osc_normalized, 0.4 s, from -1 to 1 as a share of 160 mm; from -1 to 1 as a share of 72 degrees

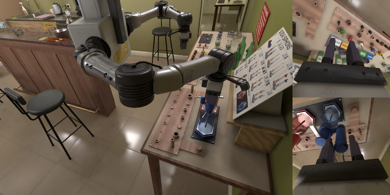R 574 -246 293, 0 0 -100, -18 -98 0, 37. L 418 299 283, 0 0 -100, -16 99 0, 29. Base. Camera 472 -793 751, -25 72 -65, 97 24 -10

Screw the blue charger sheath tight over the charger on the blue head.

[0.000, 0.000, 0.000, 0.000, 0.000, 0.000, 0.48, 0.000, 0.000, 0.000, 0.000, 0.000, 0.000, 0.38, 0.000, 0.000, 0.000]
